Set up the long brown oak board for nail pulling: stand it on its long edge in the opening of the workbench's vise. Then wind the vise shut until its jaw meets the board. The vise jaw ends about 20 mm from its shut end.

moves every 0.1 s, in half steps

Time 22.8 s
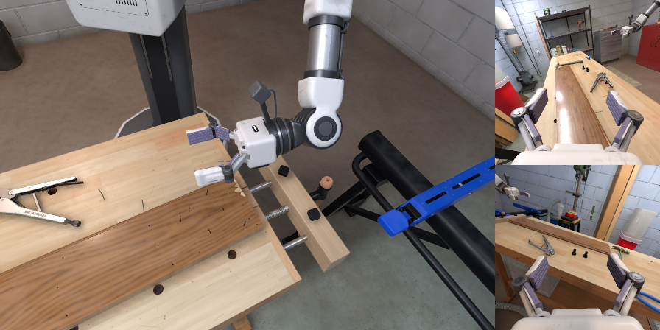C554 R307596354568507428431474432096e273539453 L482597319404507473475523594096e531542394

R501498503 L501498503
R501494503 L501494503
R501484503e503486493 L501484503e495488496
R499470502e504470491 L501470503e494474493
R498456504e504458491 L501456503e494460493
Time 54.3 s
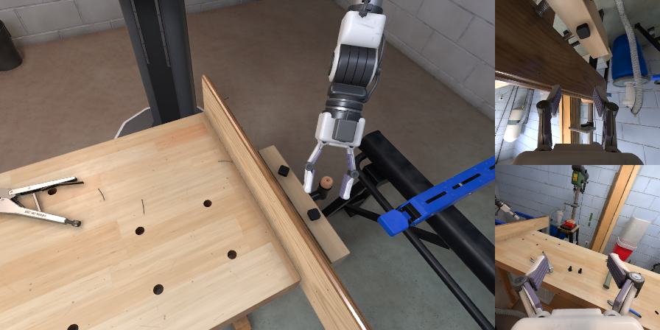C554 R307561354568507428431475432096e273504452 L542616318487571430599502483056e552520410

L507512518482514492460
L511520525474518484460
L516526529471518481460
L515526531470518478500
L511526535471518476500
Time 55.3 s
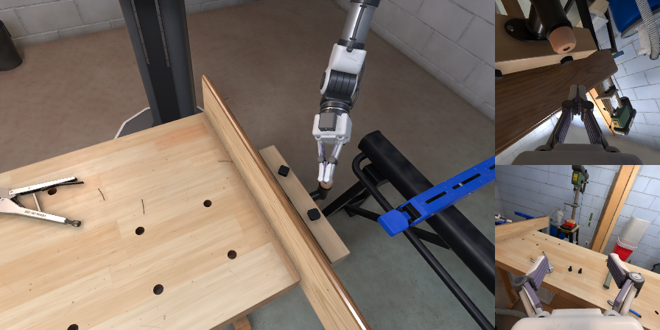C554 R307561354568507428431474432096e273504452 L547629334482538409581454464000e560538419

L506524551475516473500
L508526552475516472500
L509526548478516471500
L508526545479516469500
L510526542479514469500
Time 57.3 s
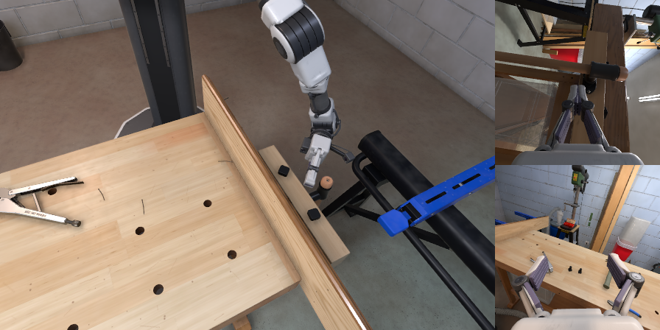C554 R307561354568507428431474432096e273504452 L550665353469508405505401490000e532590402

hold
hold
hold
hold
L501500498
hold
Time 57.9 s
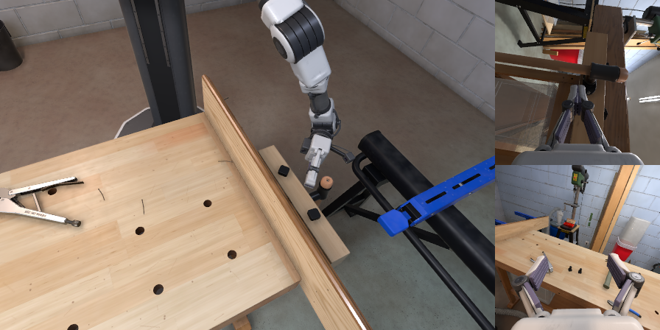C554 R307561354568507427431475432096e273504452 L550665353469508405506401489000e532590401

hold
hold
L508524482513496506500
L517544457526492511500
L534538419536492514500
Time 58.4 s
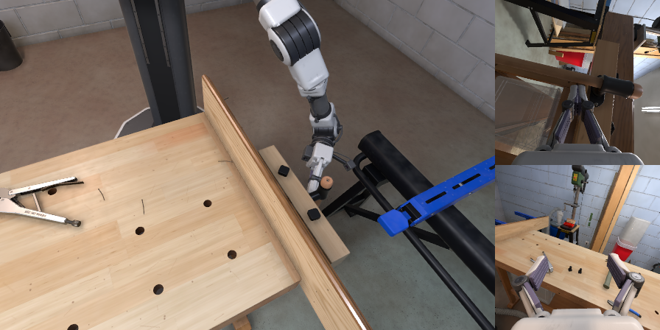C554 R307561354568507428431475432096e273504452 L552671347471517406511403479000e531592402

L549508393537490514500
L551446394
L536394428503498499500
L507368490478504490500
L472378549462510483500
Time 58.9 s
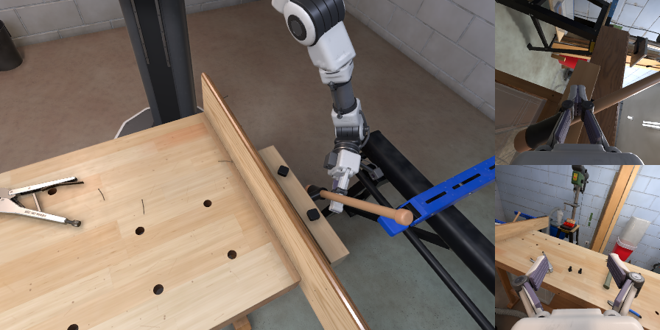C554 R307561354569508428431475432096e273504452 L560652332473521406512404475000e537575397

L448428593454512480500
L441484605458512481500
L445544596474510491500
L459584567494504499500
L483610523517498510500
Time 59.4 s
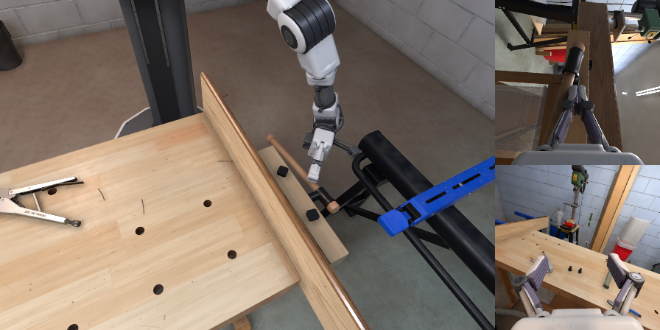C554 R306561355568507427431475432096e273504453 L549658352469504405502400495000e536582399

L507616479537492516500
R501498503 L532586427546488520500
L549536393544488519500
L554464388530492511500
L545402413511496500500
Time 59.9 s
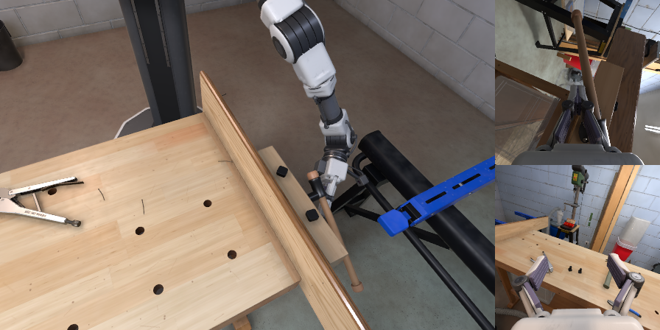C554 R307561354568507427431475432096e273504452 L558667332472529408517407466000e532589400

R501498503 L514372473484502491500
L482368531464506486500
L454416585455512482500
L441468605456514481500
L442532601469510486500
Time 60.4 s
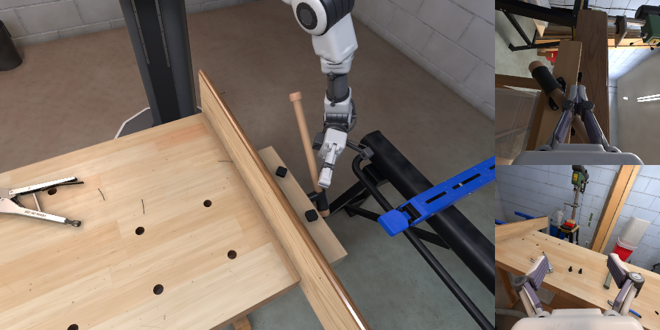C554 R307561355568507427431474432096e273504453 L552648345469505405502400494000e541570398

L455574576486504496500
L477608533512498507500
L500618491532492516500
R501498503 L527596440546490520500
L548550401545488518500
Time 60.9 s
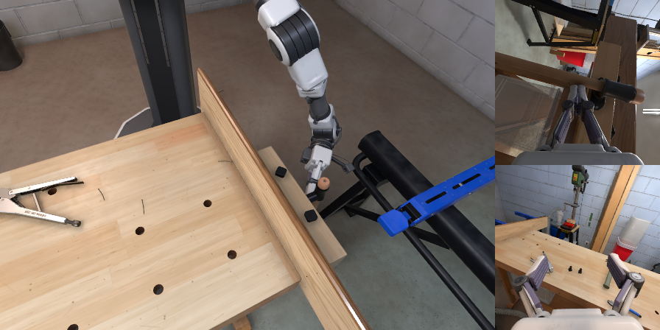C554 R307561355569507428431474432096e273504452 L551671344471520406512404476000e530591401

L554480388534490513500
L546420405515494505500
R499498502 L523376458490500493500
L491364516469506486500
L459402574457510483500
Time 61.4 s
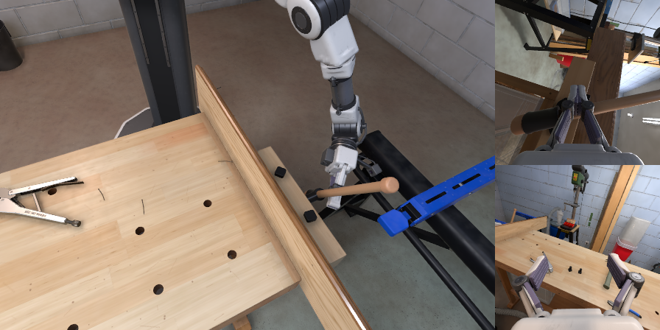C554 R307561354569508428431474432096e273504453 L557650333472519406510403478000e538571396

L441452603453514482500
R498500505 L441516605465512485500
L450564583482506492500
L471602546505500504500
L493618506527494514500
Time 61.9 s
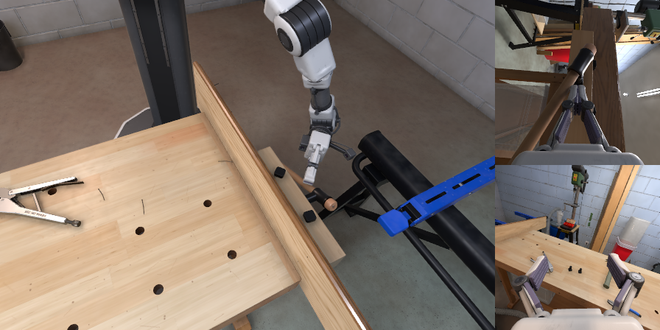C554 R307561355568507427431475432096e273504452 L547660351469506405504400493000e534583398

R502498501 L521606452544490519500
L543568407546488520500
L554500388537490514500
L550434397521494507500
L530382443497498497500
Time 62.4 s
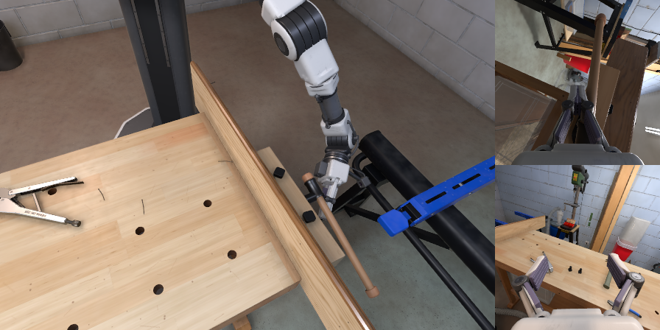C554 R307561354568507428431474432096e273504452 L558664329473529408517407466000e532585398

L499364502474504489500
L464392563460510482500
L444440598454514480500
L441502605462512483500
L446552592476508489500
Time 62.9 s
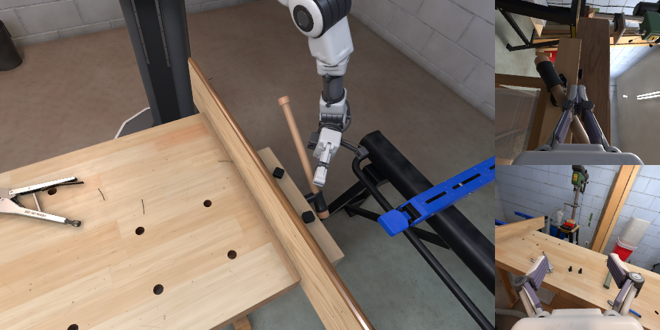C554 R307561355568507427431474432096e273504453 L549649346469504405501400496000e539571397

L463596558499502502500
L488614517521496512500
R502498501 L515610465540490518500
L538580418548488521500
L552516392541488516500
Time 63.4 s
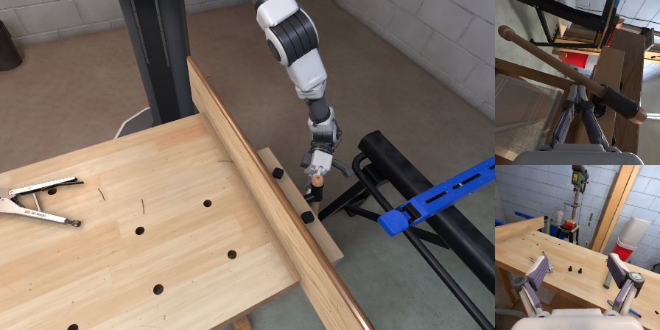C554 R307561355569507428431474432096e273504452 L551672340471523407514405472000e529591400

L553452390526492509500
L535392430503496499500
L506366485481504489500
L473382547462510483500
L448424593452514481500
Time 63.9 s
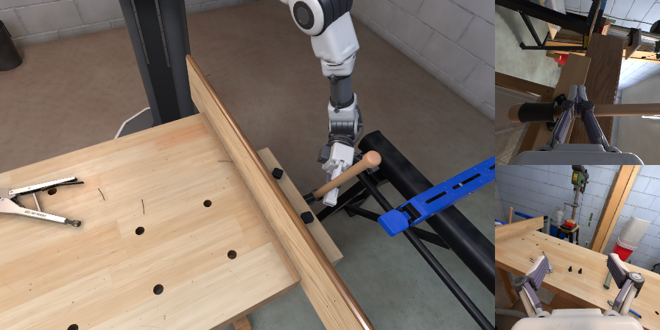C554 R307561354568507428431474432096e273504453 L554648334471515405508402482000e539568396

R498498505 L440486607457512483500
L444540598473508488500
L459588567495502498500
L481612529516496509500
L508614477536492518500
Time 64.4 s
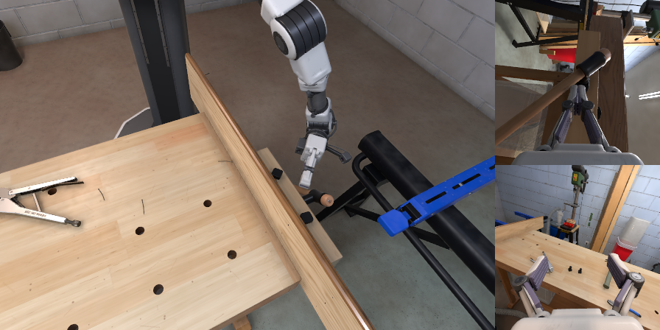C554 R307561355568507428431475432096e273504452 L545664349469509405505401489000e532585398

R501498503 L532594431546488520500
L550532397543488517500
L554470388532490512500
L542404416508496501500
R499500502 L516370470486502492500
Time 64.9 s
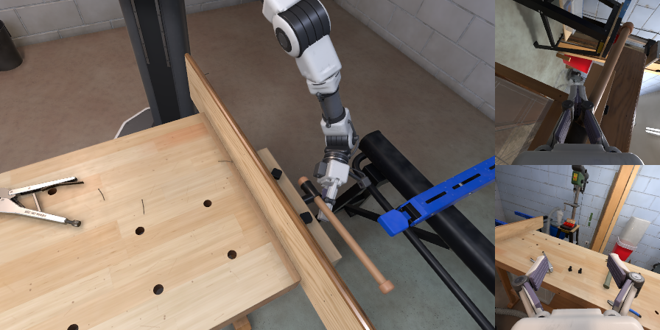C554 R307561354568508428431475432096e273504453 L556661328473527408516407468000e532582396

L481374533465508485500
L454412585455512482500
L442470606455512482500
L441524603467510485500
R497500501 L456576575489504495500
